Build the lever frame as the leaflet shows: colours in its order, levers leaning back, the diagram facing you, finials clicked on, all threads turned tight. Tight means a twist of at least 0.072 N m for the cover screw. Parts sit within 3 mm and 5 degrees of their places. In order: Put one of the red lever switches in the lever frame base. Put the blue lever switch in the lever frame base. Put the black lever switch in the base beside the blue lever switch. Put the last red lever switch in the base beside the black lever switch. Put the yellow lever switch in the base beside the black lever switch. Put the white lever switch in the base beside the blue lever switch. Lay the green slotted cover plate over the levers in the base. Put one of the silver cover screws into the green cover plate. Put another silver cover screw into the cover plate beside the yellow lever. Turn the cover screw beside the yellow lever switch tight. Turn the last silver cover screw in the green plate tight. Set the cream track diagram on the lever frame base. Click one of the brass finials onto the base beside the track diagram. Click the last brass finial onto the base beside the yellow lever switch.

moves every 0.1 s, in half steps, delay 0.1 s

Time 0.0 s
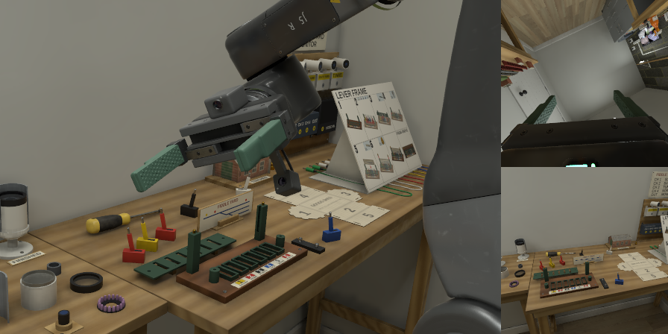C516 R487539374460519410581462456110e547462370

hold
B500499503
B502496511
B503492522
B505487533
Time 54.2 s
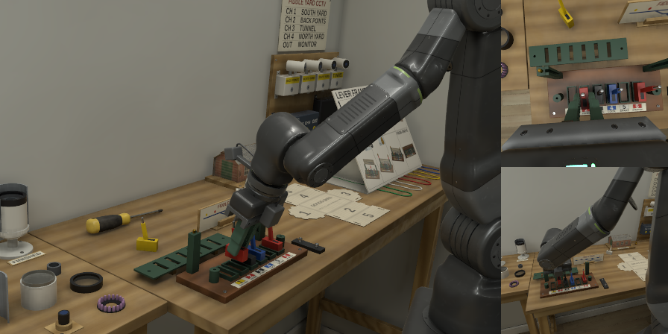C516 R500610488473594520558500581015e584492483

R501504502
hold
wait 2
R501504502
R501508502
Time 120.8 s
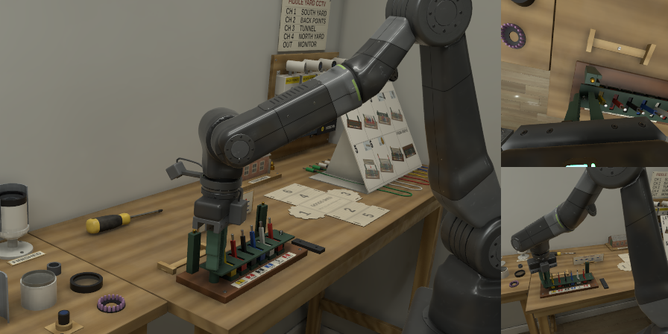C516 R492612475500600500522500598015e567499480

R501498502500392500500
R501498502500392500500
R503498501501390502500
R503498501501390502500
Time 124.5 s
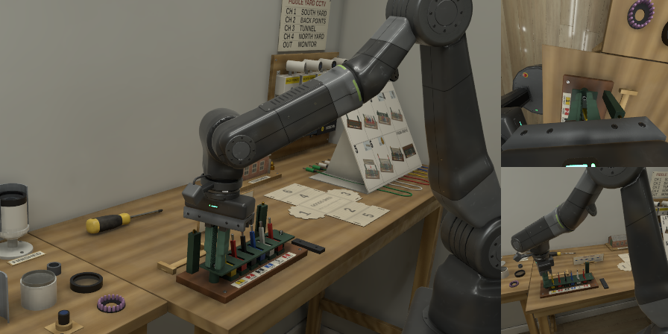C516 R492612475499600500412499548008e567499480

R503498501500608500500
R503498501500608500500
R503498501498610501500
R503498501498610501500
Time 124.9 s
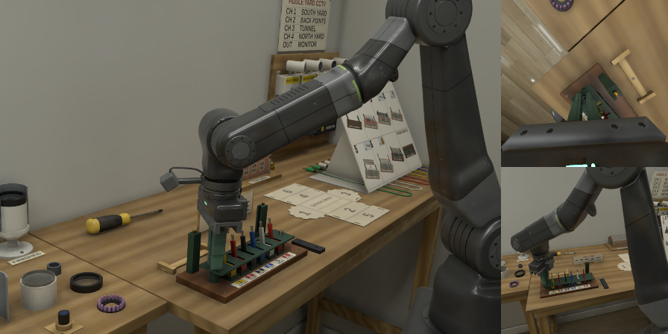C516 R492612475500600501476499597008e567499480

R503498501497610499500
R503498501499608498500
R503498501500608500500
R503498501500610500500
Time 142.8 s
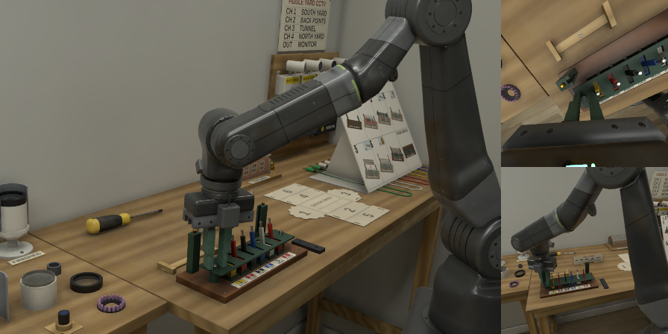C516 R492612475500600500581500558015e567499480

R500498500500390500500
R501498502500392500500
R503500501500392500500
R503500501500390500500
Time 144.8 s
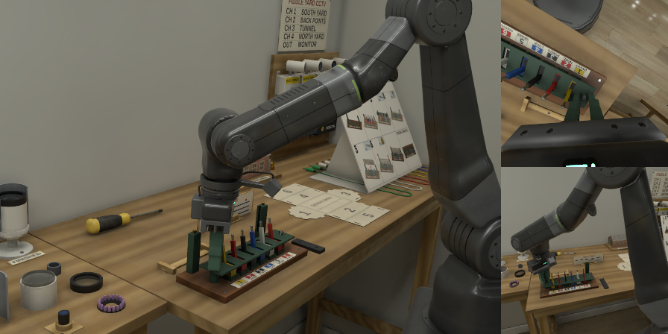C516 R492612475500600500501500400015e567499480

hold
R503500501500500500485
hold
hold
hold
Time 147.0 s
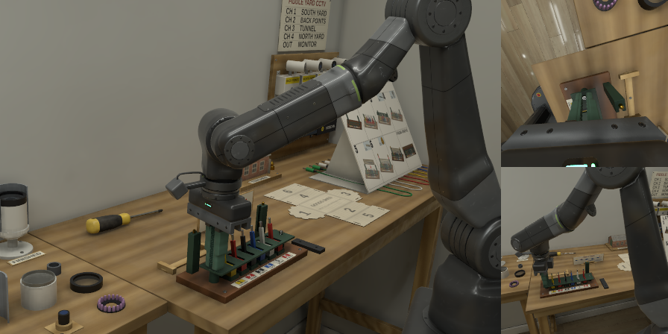C516 R492612475500600500437500578007e567499480

R503498501500604500500
R503498501500604500500
R503498501500604500500
R503498501498604501500
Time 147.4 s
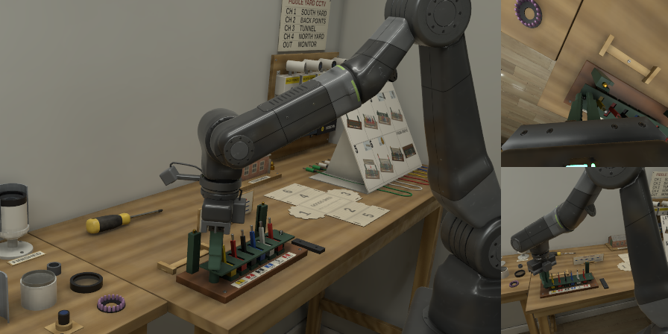C516 R492612475500600501512499599007e567499480

R503498501498604501500
R503498501500604500500
R503498501500604500500
R503498501498604501500
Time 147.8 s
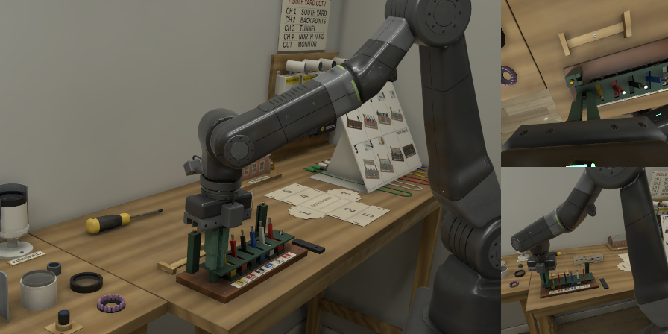C516 R492612475500600500579499561007e567499480

R503498501498604501500
R503498501500604500500
R503498501500598500500
R503498501500560500500
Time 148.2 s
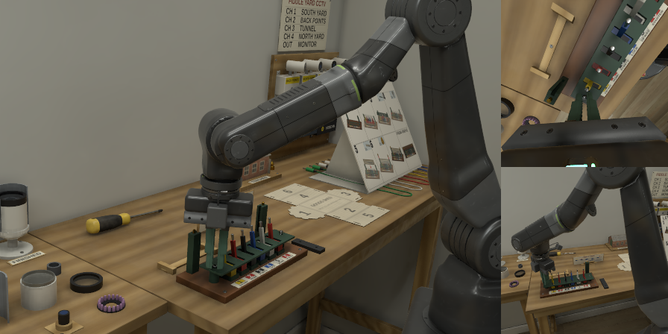C516 R492612475500600500599500487008e567499480

R503498501500520500500
R503498501500504500500
hold
R503498501500500500510
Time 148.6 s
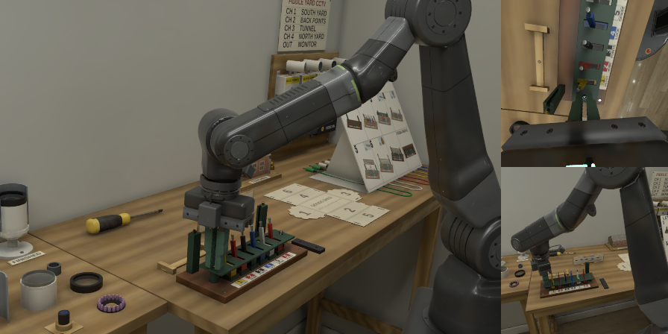C516 R492612475500600500592500461007e567499480

R503498501500498500508
hold
hold
hold
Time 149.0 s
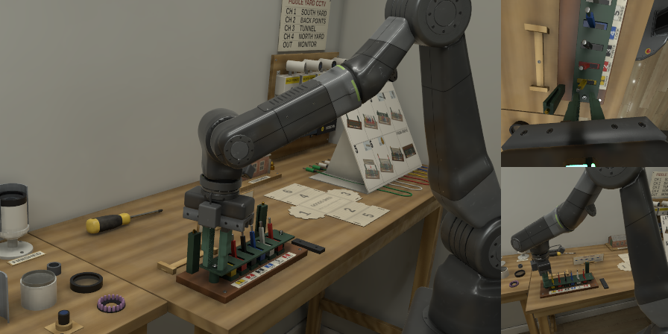C516 R492612475500600500592500461017e567499480

hold
hold
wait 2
R501480502500498500500
R502460504500490500503
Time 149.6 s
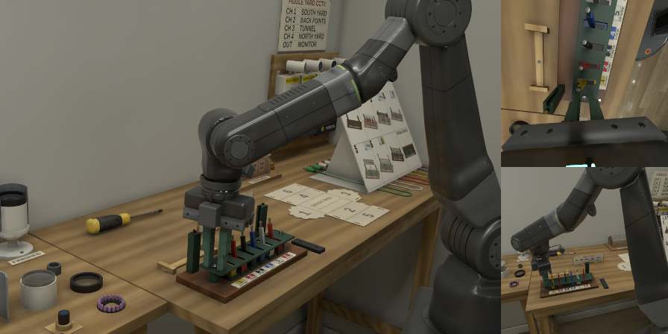C516 R492612475500600500592500461015e567499480

R506446506498460501500
R510444510498428501500
R516454521500412500500
R524466530502408499500
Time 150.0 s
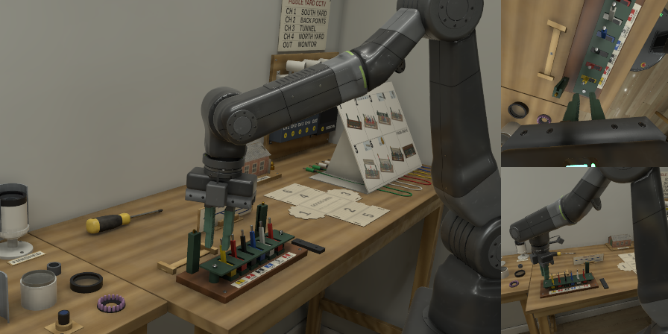C516 R493602476500600499600500490018e572496482

R529476541500406500500
R534484545500406500500
R537488550500406500500
R539494554500406500500
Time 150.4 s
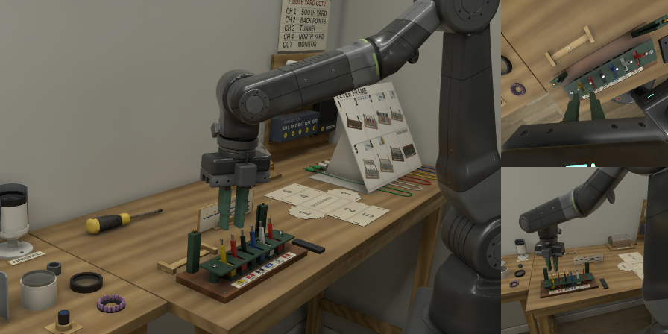C516 R498596484500600500582500557018e580493486

R540496556501408502500
R539496554503408501500
R541498553502406499500
R541502553502406499500
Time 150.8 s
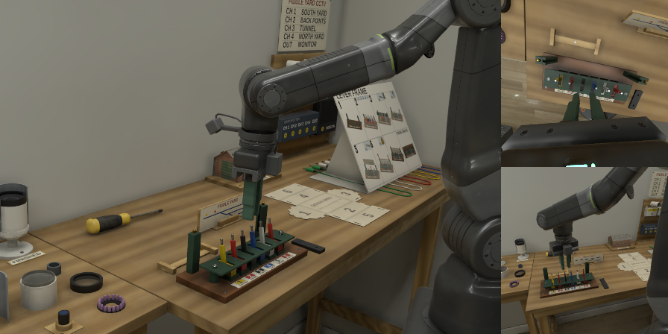C516 R507595496500600500525500597018e587491490

R540504556502406499500
R539504554500406500500
R536508549500408500500
R534512545502408499500
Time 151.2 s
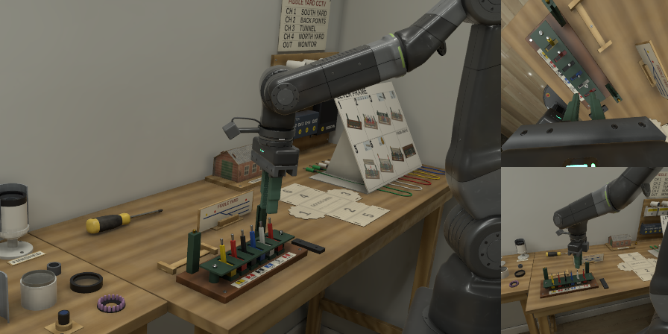C516 R515596508500600500455500589018e593489493

R528522539502406499500
R522530531500408500500
R515538519501416502500
R508542510503428501500
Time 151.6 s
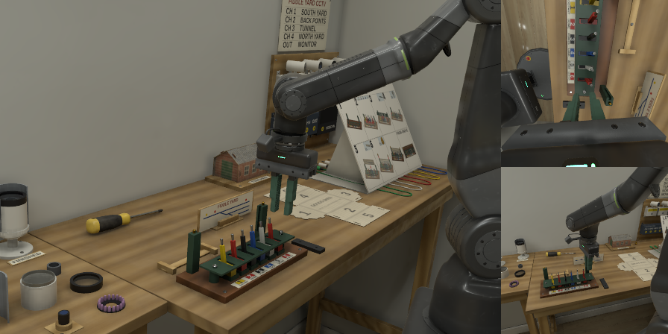C516 R522601517500600500408500539018e594489495

R505542504502456499500
R501534502500482500500
R500522500500494500500
R502512499
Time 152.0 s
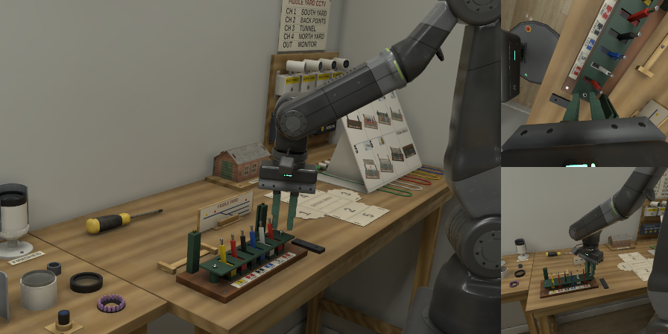C516 R523610518500600500400500504018e589490496

R502506499
R500502500500500500482
hold
hold
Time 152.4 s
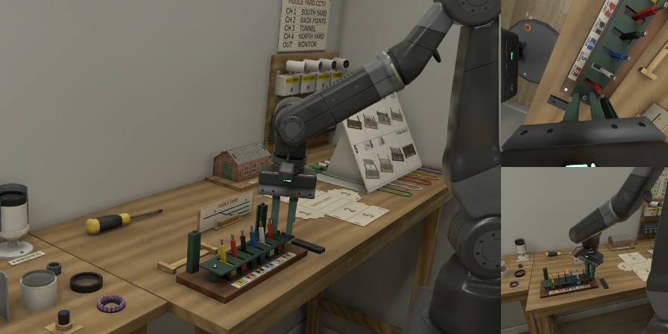C516 R523612518500600500400500503018e587491496

hold
hold
hold
hold
hold
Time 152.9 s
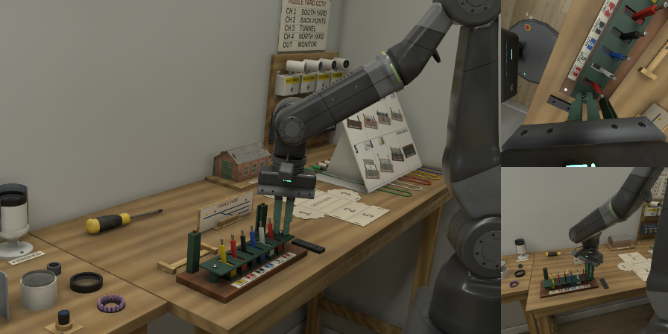C516 R523612518500600500400500503008e587491496

R502498499500546500500
R502498499500592500500
R502498499500608500500
R502498499500608500500
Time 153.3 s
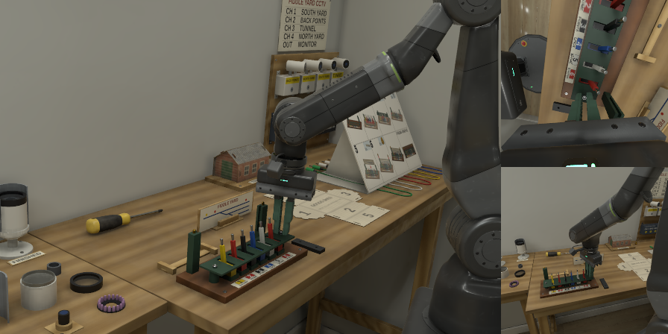C516 R523612518500600500407500537008e588491496

R502498499500608500500
R500498500500608500500
R500498500500608500500
R501498502501608502500
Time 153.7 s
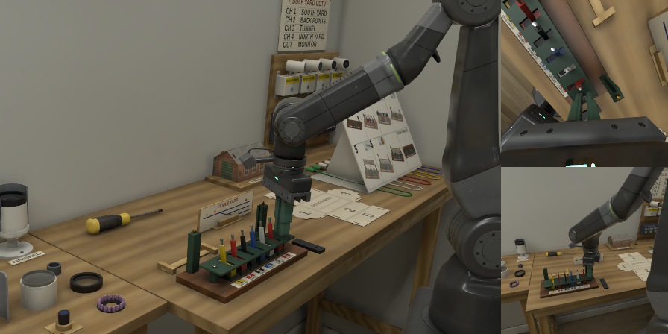C516 R523612518501600500464500593008e587491496

R501498502501608502500
R501498502500610500500
R501498502500610500500
R501498502501608502500
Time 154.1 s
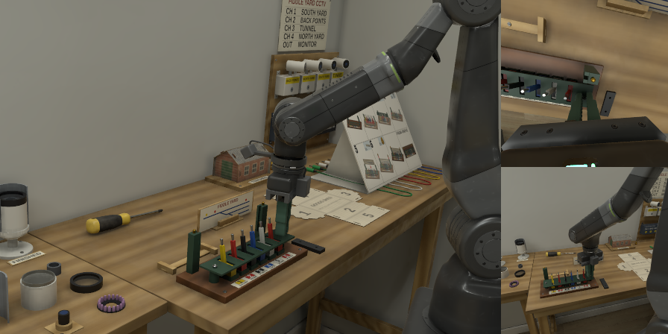C516 R523612518501600500544500590008e587491496

R501498502501608502500
R501498502500608500500
R501498502498608501500
R502498504500610500500
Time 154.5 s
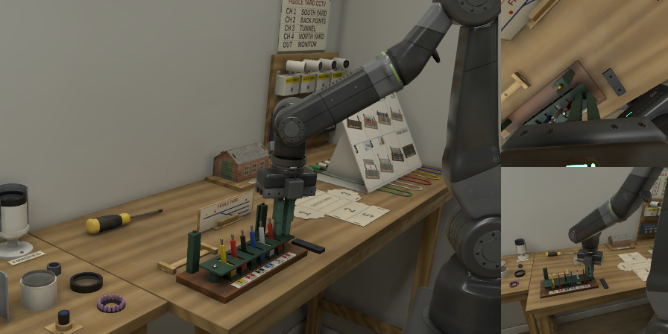C516 R523612518501600500596499528008e587491496

R502498504500610500500
R502498504500608500500
R504498503500608500500
R504498503502608499500
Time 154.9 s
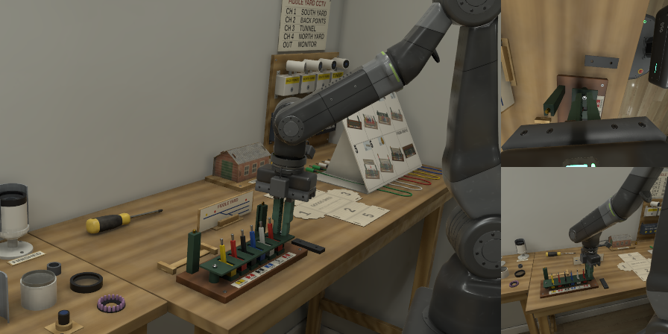C516 R522612518500600499585499448008e587491496

R504498503502608499500
R504498503500600500510
R504498503500562500507
R504498503500522500500
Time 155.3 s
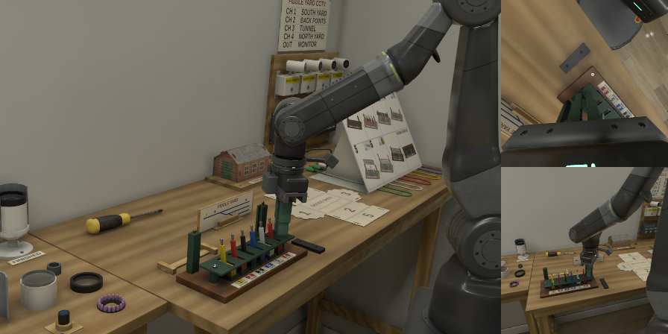C516 R522612518499600499522499402008e588491496

hold
R502500499
hold
hold
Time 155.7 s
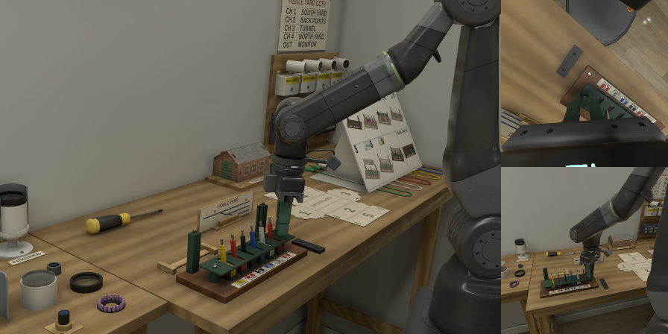C516 R523612518499600499512499401015e588491496

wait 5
R500500500
hold
hold
hold
R502500499502454499500
R502500499502408499500
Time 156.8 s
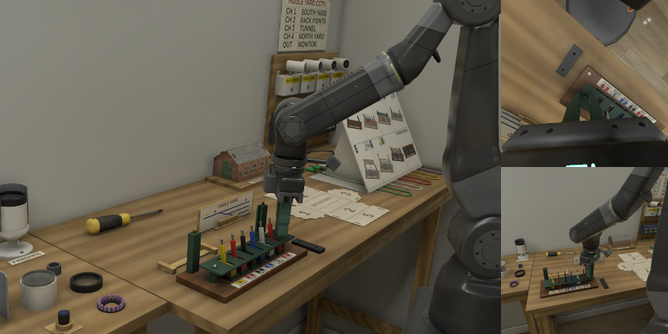C516 R522612518499600499512500401015e588491496

R502498499500392500500
R500498500500392500500
R500500500500392500500
R502500499500390500500
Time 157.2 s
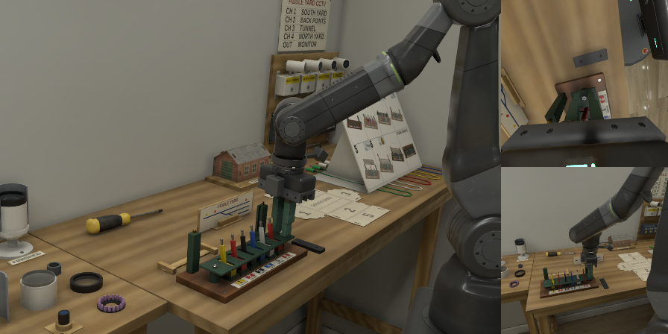C516 R523612518500600500577500436015e587491496

R503498501500390500500
R501498502500390500500
R500500500500392500500
R502500499500392500500
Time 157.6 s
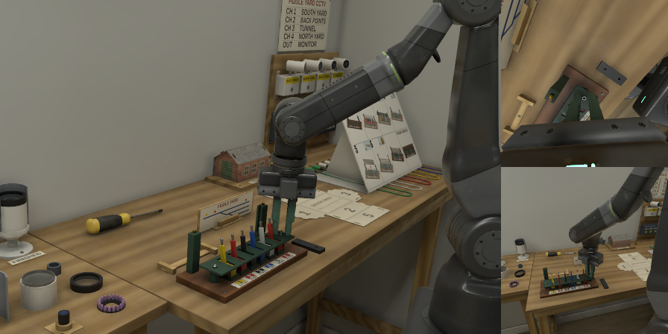C516 R523612518500600500599500515015e587491496

R502500499500390500500
R501498502500390500500
R501498502502390499500
R502500499502392499500
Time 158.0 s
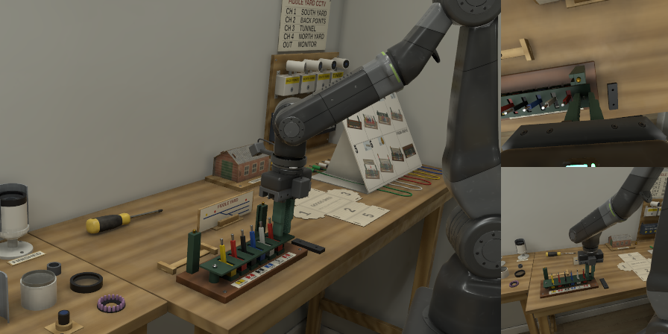C516 R523612518500600500555500583015e587491496

R502500499500392500500
R500500500500390500500
R500498500500390500500
R500498500500392500500
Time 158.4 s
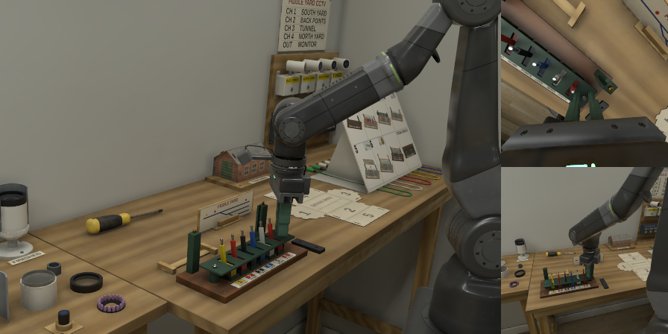C516 R523612518500600500476500597015e587491496

R503500501500392500500
R503500501500390500500
R500500500501390502500
R500498500501392502500
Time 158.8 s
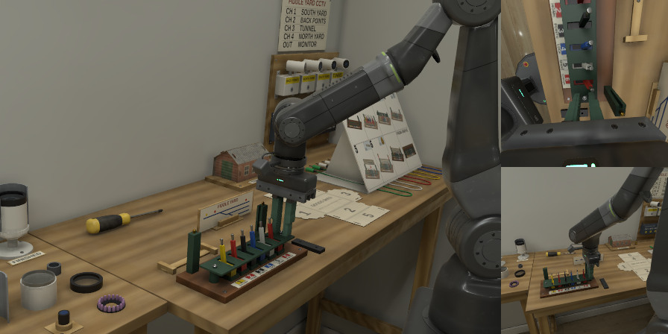C516 R523612518500600500412500547015e587491496

R502498499500392500500
R502500499500390500500
R500500500500390500500
R501500502500390500500
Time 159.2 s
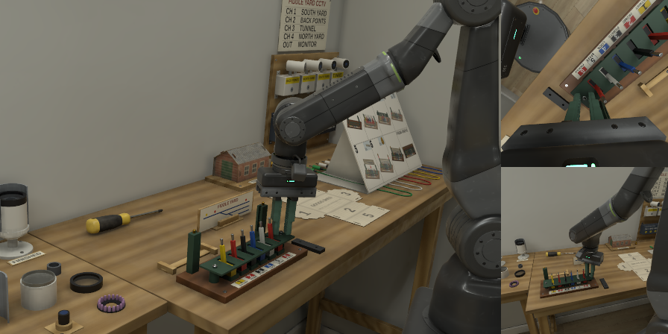C516 R522612518500600500406500466015e588491496

R503500501500390500500
R502498499501398502500
R500498500501438502500
R500500500500480500500
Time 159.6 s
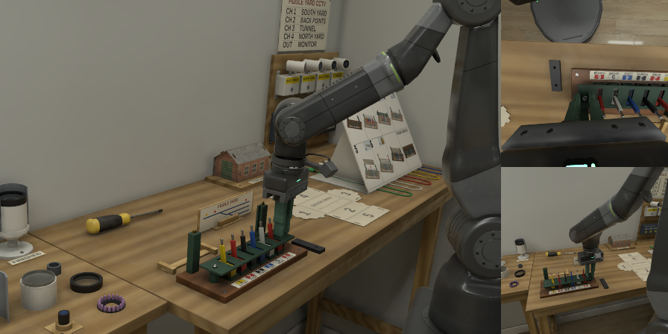C516 R523612518500600500460500408015e588491496

hold
R502498499500500500485
hold
hold
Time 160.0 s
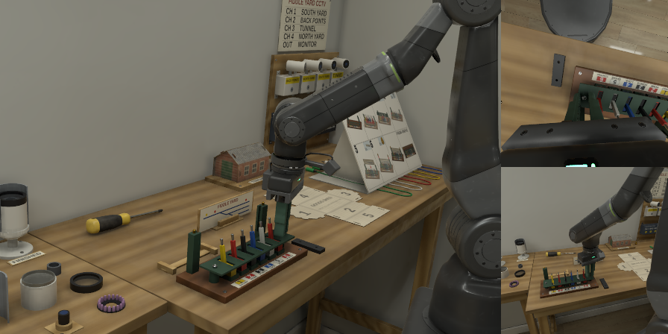C516 R522612518500600500469500405015e587491496

hold
hold
hold
hold
hold
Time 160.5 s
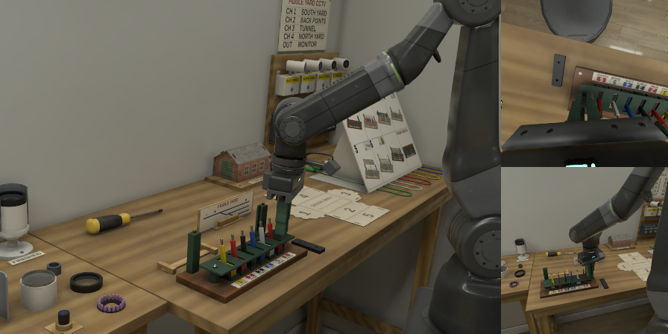C516 R523612518500600500468500405008e588491496

R500500500500546500500
R500500500500592500500
R500500500500608500500
R500500500500610500500
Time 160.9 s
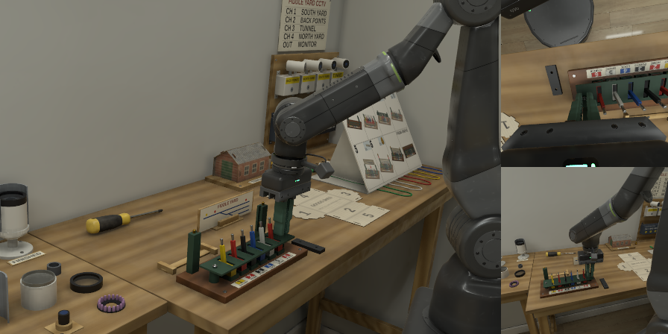C516 R523612518500600500431500428008e588491496

R500500500500610500500
R500500500498608501500
R500500500498608501500
R500500500500610500500
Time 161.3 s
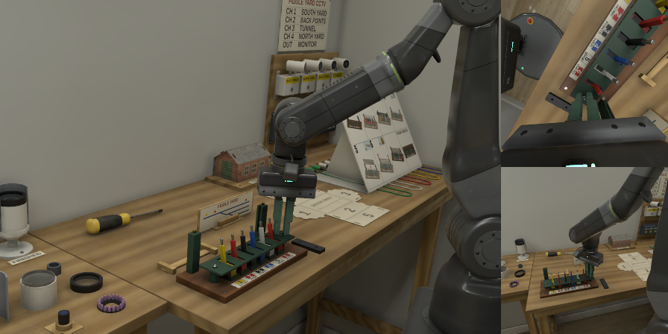C516 R523612518500600500400500503008e587491496

R500500500500610500500
R500500500500608500500
R500500500500608500500
R500500500500610500500
